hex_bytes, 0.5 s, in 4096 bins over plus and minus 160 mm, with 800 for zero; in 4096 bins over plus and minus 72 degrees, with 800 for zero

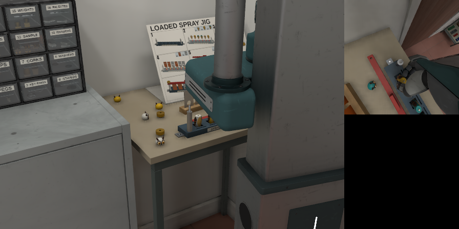R 275 489 1197, -42 75 51, 59 65 -48, 8, tips 17 48 120, 23 70 99, 5 73 105. Base. Camera 551, -1 42 91, 100 2 0

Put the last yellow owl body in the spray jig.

7FA82F827800800800FFF800800800800800800800800800800800800
